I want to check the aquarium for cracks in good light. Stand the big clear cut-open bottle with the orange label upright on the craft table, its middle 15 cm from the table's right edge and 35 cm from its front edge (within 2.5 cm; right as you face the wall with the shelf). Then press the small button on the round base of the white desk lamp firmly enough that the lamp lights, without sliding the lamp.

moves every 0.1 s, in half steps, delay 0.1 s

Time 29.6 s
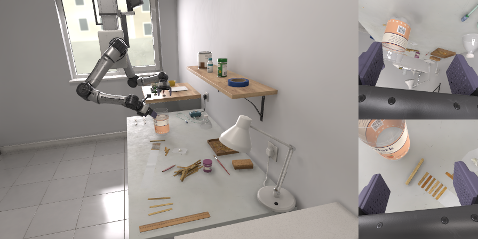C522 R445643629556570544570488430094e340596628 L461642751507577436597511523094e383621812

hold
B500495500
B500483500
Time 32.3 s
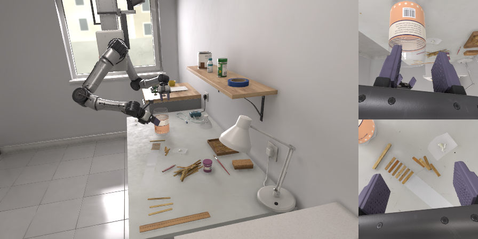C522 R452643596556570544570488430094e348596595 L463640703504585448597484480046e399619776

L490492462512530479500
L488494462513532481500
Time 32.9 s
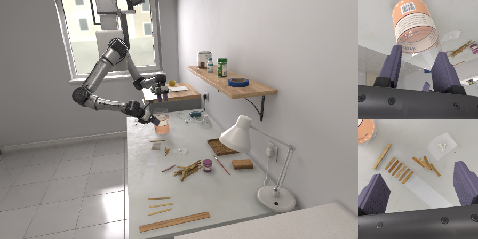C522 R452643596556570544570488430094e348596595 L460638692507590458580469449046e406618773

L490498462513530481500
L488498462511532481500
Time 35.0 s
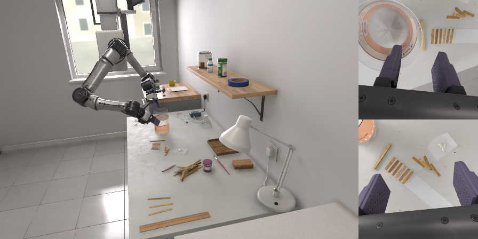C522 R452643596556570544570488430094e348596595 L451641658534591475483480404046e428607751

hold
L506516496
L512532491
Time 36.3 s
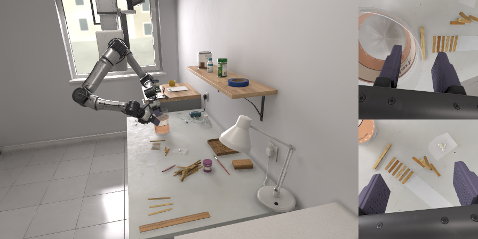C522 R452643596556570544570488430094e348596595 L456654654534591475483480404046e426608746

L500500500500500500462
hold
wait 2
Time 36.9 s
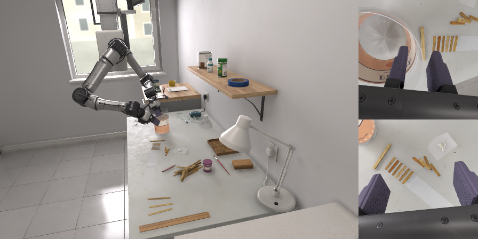C522 R452643596556570544570488430094e348596595 L456654654534591475483480404021e426608746

hold
hold
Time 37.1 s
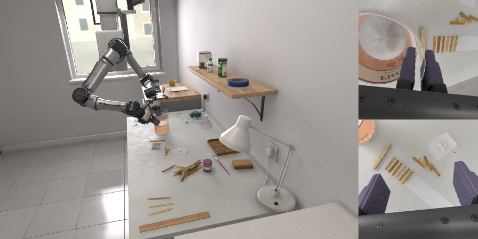C522 R452643596556570544570488430094e348596595 L456654654534591475483480404010e426608746

hold
hold
L500490500
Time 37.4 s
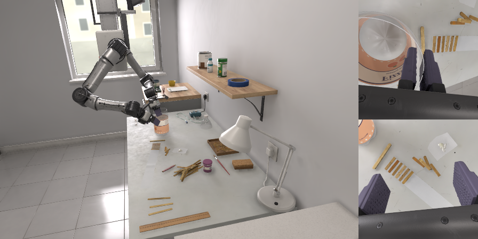C522 R452643596556570544570488430094e348596595 L456654654534591475483480403010e426608746

L498472499500502500500e514492503
L497452497500508500500e523484506
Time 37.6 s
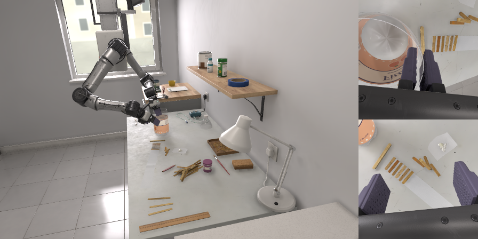C522 R452643596556570544570488430094e348596595 L456651654534591475482480404009e427608746

L494432494500514500500e528480506
L489434490500524500500
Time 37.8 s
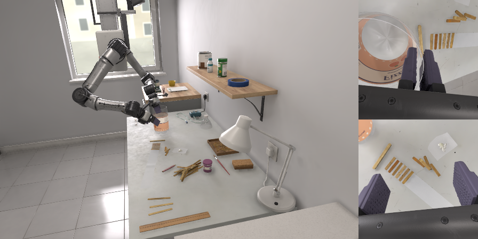C522 R452643596556570544570488430094e348596595 L455646654533591474479480404009e428607747

L481456487500532500500
L479476486500534500500
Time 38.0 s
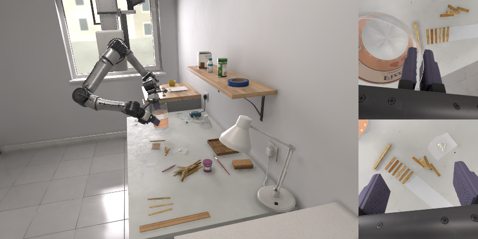C522 R452643596556570544570488430094e348596595 L453639652529591470466480408009e432604747

L479486486500532500500
L485490488500526500500
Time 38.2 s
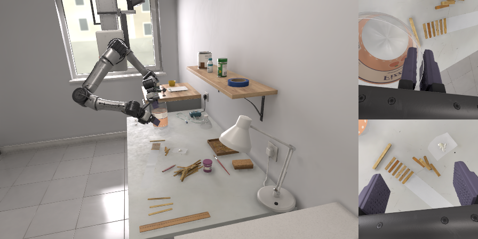C522 R452643596556570544570488430094e348596595 L451637651525591466455480413009e434602748

L490494492499518502500
L493496495499512502500
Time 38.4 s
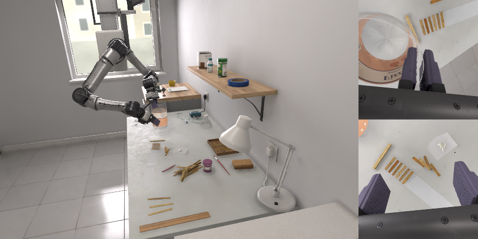C522 R452643596556570544570488430094e348596595 L450636650522591465449480416009e435601748

hold
hold
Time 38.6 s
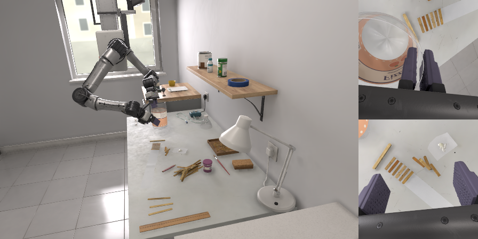C522 R452643596556570544570488430094e348596595 L450636650521591464447480418009e435601748

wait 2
B499496501
B499490503
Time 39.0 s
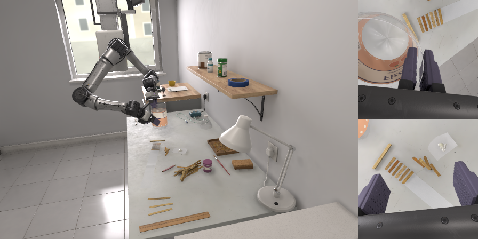C522 R452643596556570544570488430094e348596595 L450636650521591464447479418009e435601748

L499500497 B500484505
B501479506
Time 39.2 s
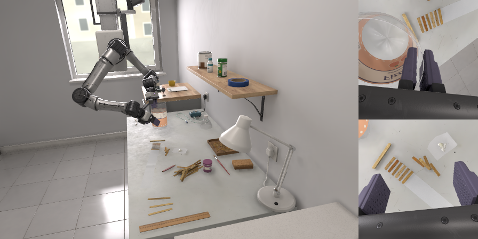C522 R452643594556570544571488430094e349596591 L450636648521591464448479417009e435601745

B500474507
B499469509
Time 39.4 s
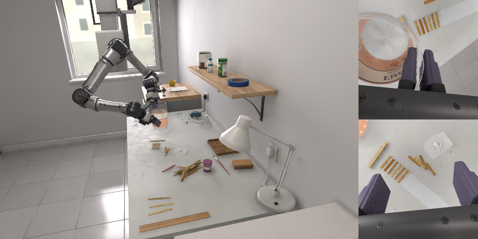C522 R455643590555570545571488431094e351596585 L452636644522591464449479417009e436601740

B499464510
B499460511
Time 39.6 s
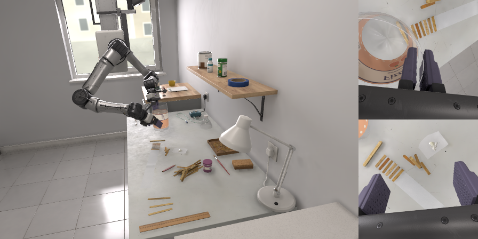C522 R457643584555570546572488432094e354596578 L454636638522591464450479416009e437601734

B498455513
B498451514
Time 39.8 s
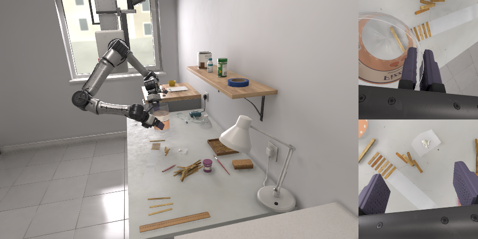C522 R461643577554570546573488433094e358596568 L457636630523591465451479415009e438601725

B497447515
B496444516
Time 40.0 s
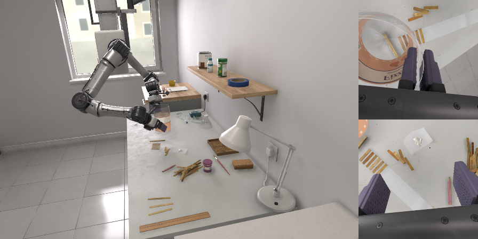C522 R464643570553570547575488435094e361596562 L459636624523591465453479414009e438601721

B496440517
B495437518
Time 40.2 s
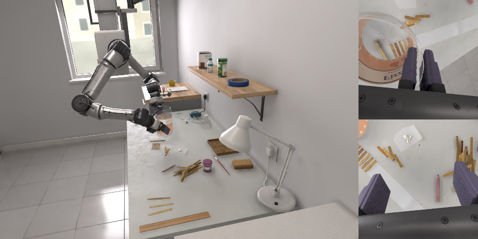C522 R470643558552570549577488437094e369596543 L463636611524591466455479413009e440601704

B493434519
B491432519
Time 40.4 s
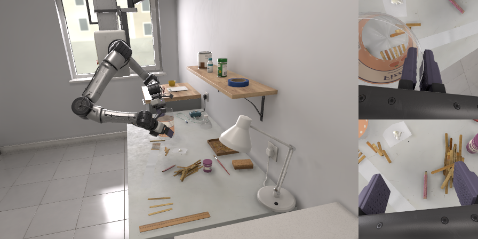C522 R476643547550570550578488439094e375596529 L468636600525591467458479412009e442601692

B491430519
B490428520
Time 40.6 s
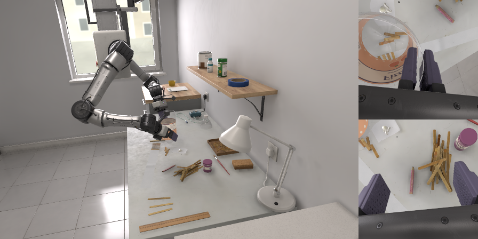C522 R482643534549570552580488441094e381596514 L471636587526591467460479411009e443601679

L504500501503500499500 B488427521
B487426521
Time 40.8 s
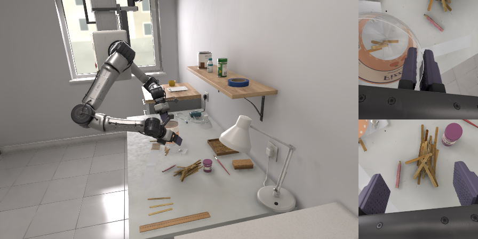C522 R488643522547570553582488444094e387596498 L476636574528591468463480409009e445601664

B486426521
B484427521
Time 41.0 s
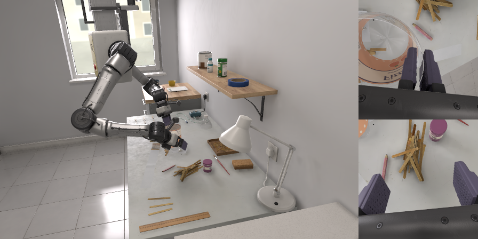C522 R494643509545570555584488446094e394596481 L480636561529591470466480408009e446601650

B483427521
L498500499 B483428521
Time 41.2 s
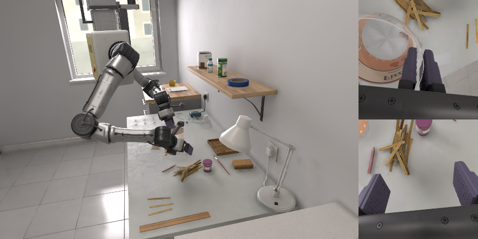C522 R499643499544570556585488448094e397596474 L484636551529591471468480407009e447601643

B482430520
B481431520
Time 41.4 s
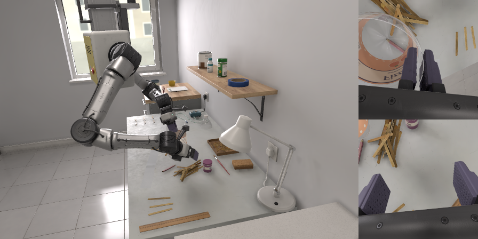C522 R506643483542570557587488452094e408596450 L489636534531591472472480406009e449601621

B480433520
B480436519
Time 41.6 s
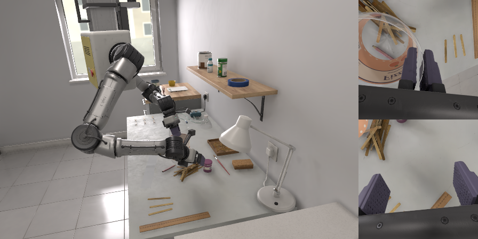C522 R511643472540570559588488454094e414596435 L493636522531591473475480405009e450601608

B480439518
B480442517
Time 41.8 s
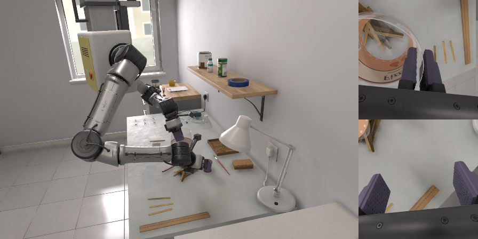C522 R516643460539570560589488457094e420596422 L497636510532591474477480405009e451601595

B481445516
B481449515
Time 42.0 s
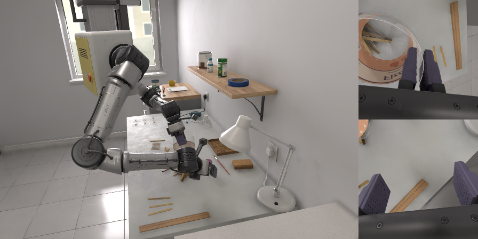C522 R521643450537570561590488459094e425596410 L500636500533591474480480404009e452601583

B481453515
B483457513
